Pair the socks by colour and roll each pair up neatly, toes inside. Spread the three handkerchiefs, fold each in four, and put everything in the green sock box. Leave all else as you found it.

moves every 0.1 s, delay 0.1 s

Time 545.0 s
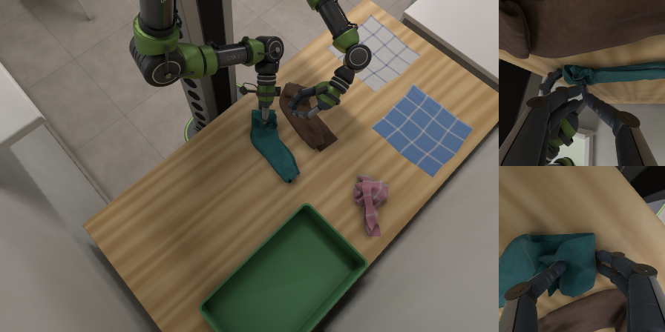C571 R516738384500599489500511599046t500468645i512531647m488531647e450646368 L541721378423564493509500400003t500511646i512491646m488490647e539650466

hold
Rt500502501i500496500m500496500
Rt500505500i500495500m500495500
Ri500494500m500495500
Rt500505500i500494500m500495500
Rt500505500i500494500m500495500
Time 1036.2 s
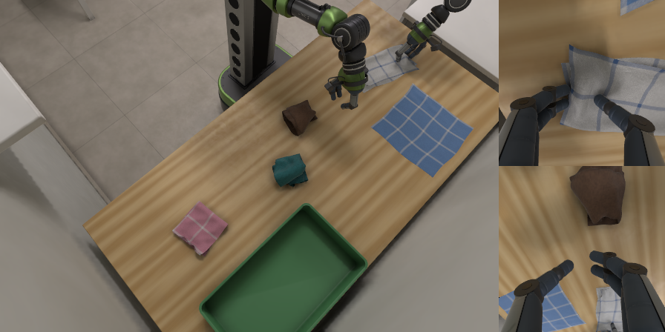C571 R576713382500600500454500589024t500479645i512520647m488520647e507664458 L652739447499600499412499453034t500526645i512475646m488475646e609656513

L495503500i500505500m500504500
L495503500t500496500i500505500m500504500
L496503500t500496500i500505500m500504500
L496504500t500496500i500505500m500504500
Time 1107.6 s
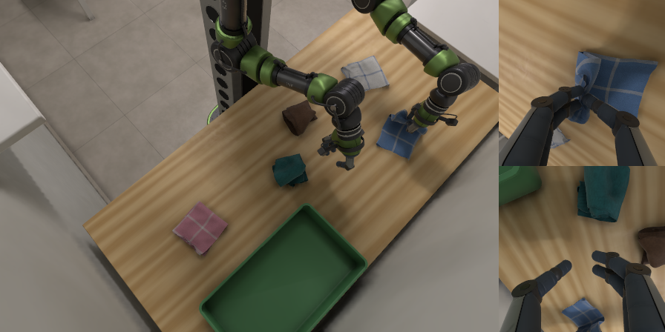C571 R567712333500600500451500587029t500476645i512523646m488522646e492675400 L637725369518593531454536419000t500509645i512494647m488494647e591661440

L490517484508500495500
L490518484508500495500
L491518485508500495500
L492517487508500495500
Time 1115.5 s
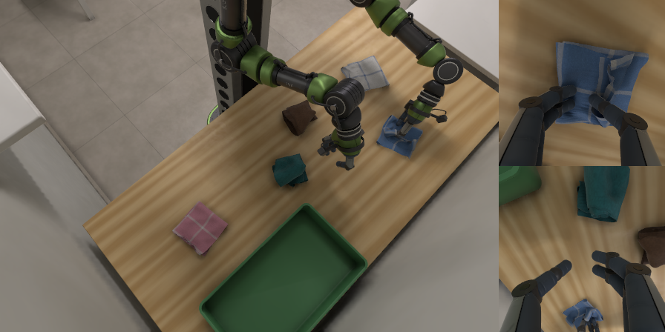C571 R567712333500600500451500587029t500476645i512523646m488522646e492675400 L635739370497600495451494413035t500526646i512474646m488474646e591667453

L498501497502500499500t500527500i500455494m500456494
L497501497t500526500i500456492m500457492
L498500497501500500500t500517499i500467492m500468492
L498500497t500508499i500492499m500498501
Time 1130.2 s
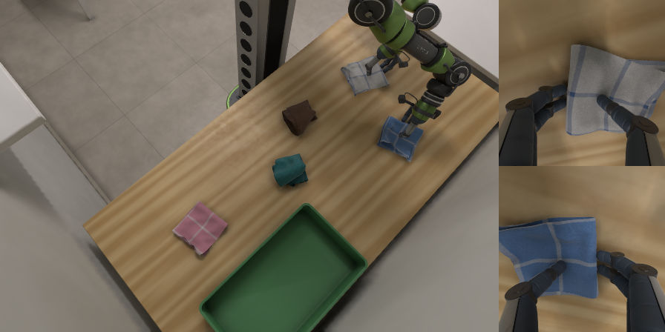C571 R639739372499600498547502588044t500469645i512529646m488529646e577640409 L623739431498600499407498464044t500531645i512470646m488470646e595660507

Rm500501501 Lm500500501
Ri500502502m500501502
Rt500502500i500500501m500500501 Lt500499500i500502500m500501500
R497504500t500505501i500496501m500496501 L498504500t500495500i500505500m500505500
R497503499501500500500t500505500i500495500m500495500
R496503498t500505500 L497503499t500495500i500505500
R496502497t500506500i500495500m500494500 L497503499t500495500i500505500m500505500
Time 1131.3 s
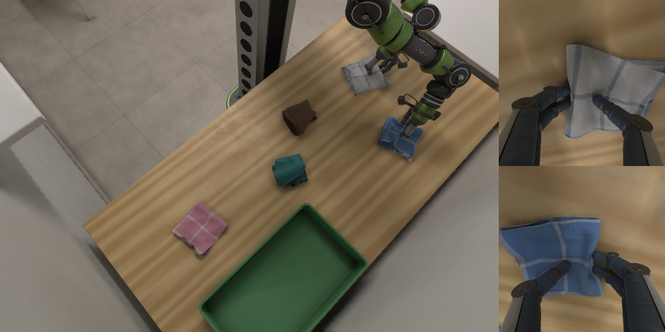C571 R639739370499600499547502589029t500476645i512522647m488522647e575641408 L622739430498600499407497464029t500524645i512476647m488478647e594660507

R496503498t500505500i500495500m500495500 L496503500500500500500t500496500i500505500m500505500
R496503498t500505500i500495500m500495500 L496503500t500496500i500505500m500505500
R496503498500501500500t500504500i500495500m500495500 L496503500t500496500i500505500m500505500
R496503498t500504500i500495500m500495500 L496503500t500496500i500505500m500505500
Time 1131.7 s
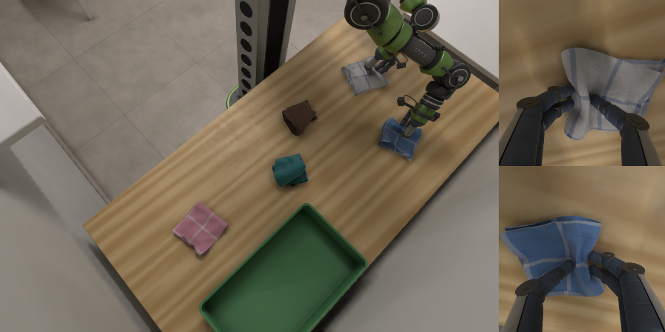C571 R638739369499600499547502589018t500481645i512517647m488516647e575642408 L621739430497600499407497464020t500519645i512481647m488483647e594660507

R496503498t500504501i500494500m500494500 L496503500500500501500t500496501i500505500m500505500
R496503497500500500500t500504501i500494500m500494500 L496503500t500496501i500505500m500505500
Rt500505500i500494499m500494499 L496503500t500496500i500505500m500505500
R496504498t500499500i500493499m500493499 L496503500500500501500t500495500i500505500m500505500
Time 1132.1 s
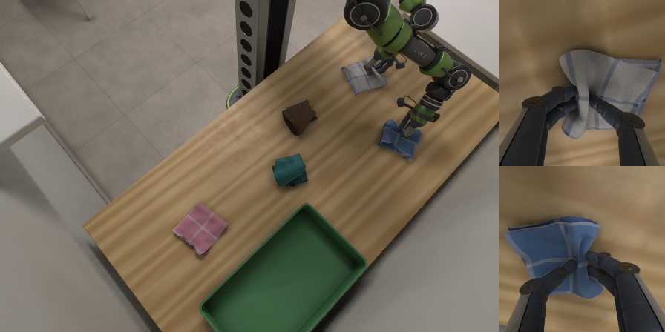C571 R638739368499600498547502588008t500486646i512512647m488511648e575642408 L619739429496600498407496464009t500514645i512487647m488488647e594660507

R496504498500500500500i500493499m500493499 L496504500i500505500m500505500
R496503498m500493499 L496503500500500501500t500496501i500506500m500506500
Ri500494499m500493499 L497504500500500501500t500501500i500506499m500506499
R497503499500500501500i500494500m500493499 Li500507499m500507499
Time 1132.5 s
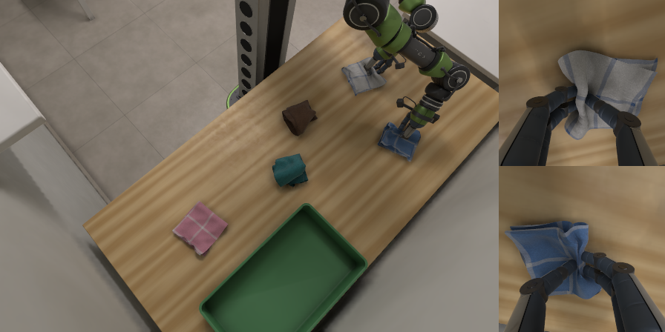C571 R638739368499600498547502588005t500485646i512506647m488507647e574642408 L619739429495600498407495464004t500512646i512490648m488492648e594660507

Ri500494500 L498503501i500508499m500508499
Rt500508497i500494497m500493497
R497504499500500500500t500519492i500487493m500486493 Li500507499
Rt500527487i500481489m500480489 Lt500491497i500507497m500507497
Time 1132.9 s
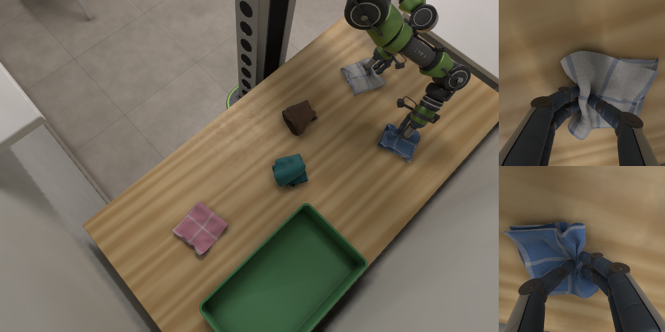C571 R638739368498600497547503588003t500484646i512504647m488504647e575641407 L619739429495600498407494464003t500515646i512494648m488496648e594660507

Rt500527487i500481489m500479489 Lt500481492i500514493m500514493
Lt500473486i500520488m500521488
Lt500474486i500520488
hold
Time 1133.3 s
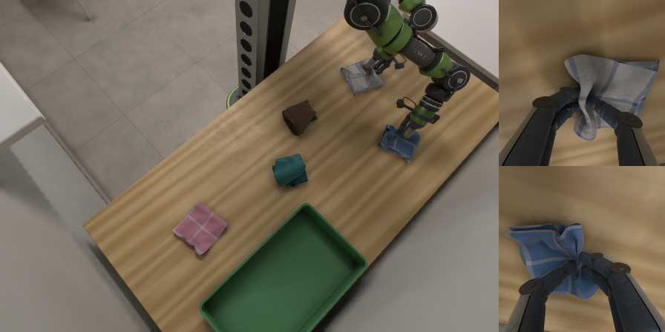C571 R637739367499600497547503588002t500485645i512503647m488504647e575642407 L618739429495600498407494464000t500513645i512496647m488497647e594660507

R497503501
Li500519490
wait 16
R497501500501500500500 L499499500501499499500
R497498500502500499500 L499497500501499497500
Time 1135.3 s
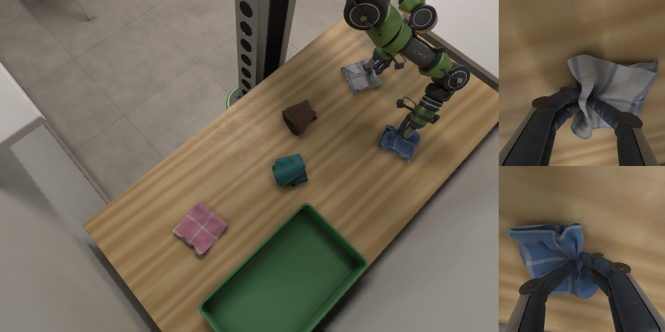C571 R637739367499600497547503588002t500485645i512503647m488504647e575642408 L618739429494600498407494464000t500512645i512496646m488497647e594660507

R497494500503500499500 L499492500502499496500
R497489500503500498500m500479488 L498488500502500495500
R498485500504500498500 L497485500502500494500
R497484499504500498500 L497484500502500494500
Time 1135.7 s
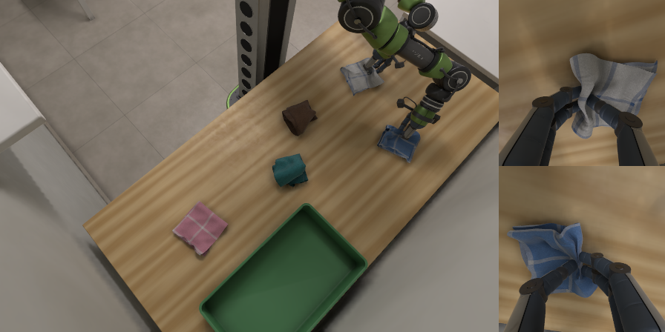C571 R637737367500600500547500588002t500485645i512503647m488504647e572644408 L618737429499600500407499464000t500512645i512496646m488497647e593660508

R498483498504500498500 L497484499502500495500
R497484496504500498500 L496484499502500495500
R497484495504500498500 L494485498502500496500
R496486494504500498500 L493487498502500496500
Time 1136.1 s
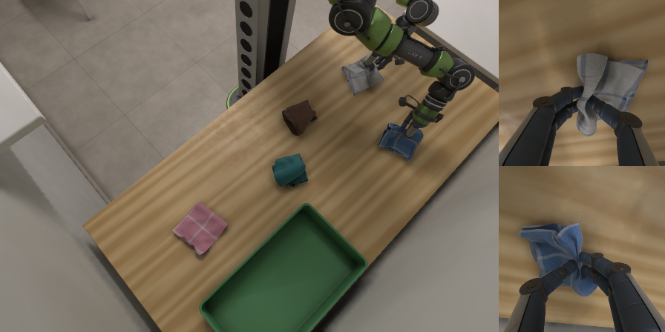C571 R636731366503600506547494588002t500485645i512504647m488504647e566647408 L617731429506600503407507464000t500511644i512497646m488497647e592660510

R495488495503500498500 L493489498501500497500
R497491496503500498500 L494491499501500497500
hold
R498497499501500500500 L498497500
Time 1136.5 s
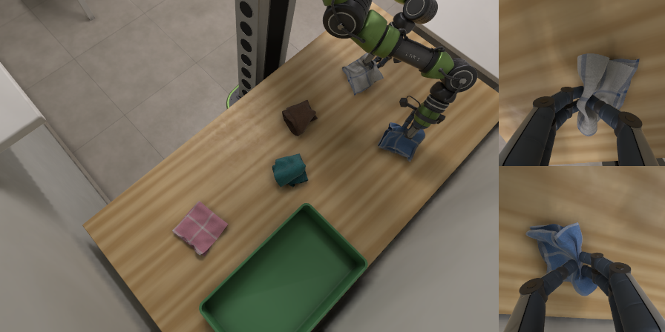C571 R635728365505599509546490588002t500485645i512504647m488504647e564648407 L615727428509599504407510464000t500511644i512497646m488497647e592660511

R499499500
hold
hold
hold
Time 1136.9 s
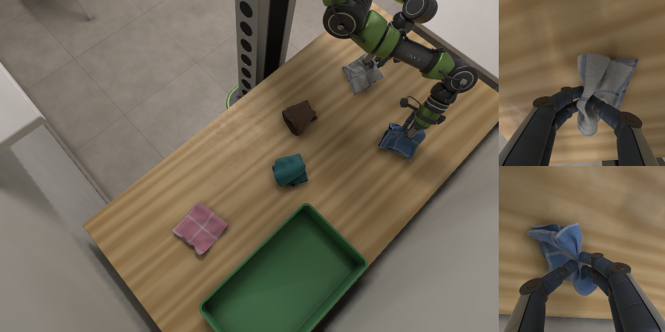C571 R635728364505599510546489588002t500485645i512504647m488504647e564648407 L615727428510599504407510464000t500511644i512497646m488497647e592660511

R499494500500501499500 L500495500500499499500
R499488500501502499500 L500490500500498499500
R499480499502503498500 L501482499501496498500
R500475498503504498500 L502478499501495498500
R500471497504505498500 L504474497501494497500
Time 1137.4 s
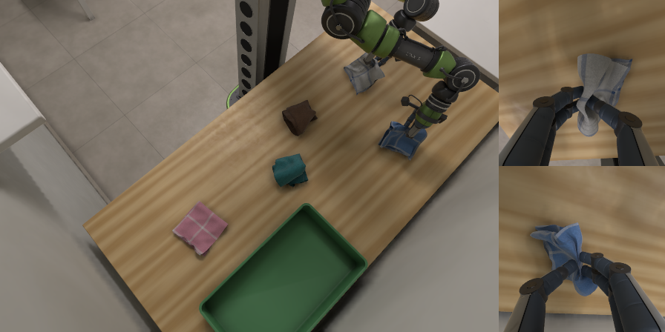C571 R635724364506599510548488587002t500485645i512504647m488504647e563649407 L615724428510599505408511462000t500511644i512497646m488497647e592660512

R500470497505506498500 L506473497501494497500
R501471497505507497500 L507474496502494497500
R501473498504506497500 L508476496502494497500
R501476498503505497500 L509479496502494497500
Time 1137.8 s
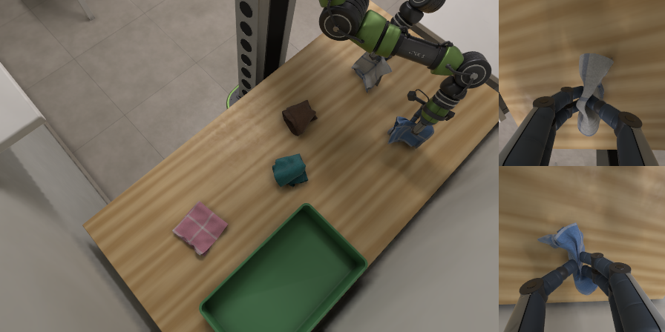C571 R636714363510598515554481582002t500485645i512504647m488504647e561649406 L618715426514599507412515455000t500511644i512497646m488497647e593660510

R501479498503504498500 L509481497502495497500
R501481498503504498500 L512483498502495497500
R502481499 L514483499502496497500
R502481499502503499500t500525487 L516484499502496497500
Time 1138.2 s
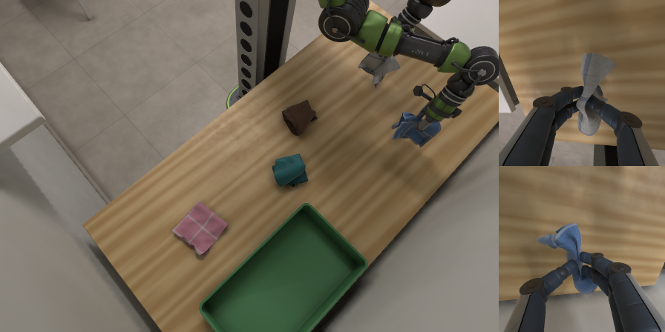C571 R636707362513597518557478579001t500486645i512504647m488504647e561649405 L621709425516598510415519450000t500511644i512497646m488497647e594660508

R502481499502503499500 L518484500502496497500
R502482499502504498500 L520485501502496497500
R502483499502503498500 L522485502502497497500
R502484499502503498500 L524486503502497497500
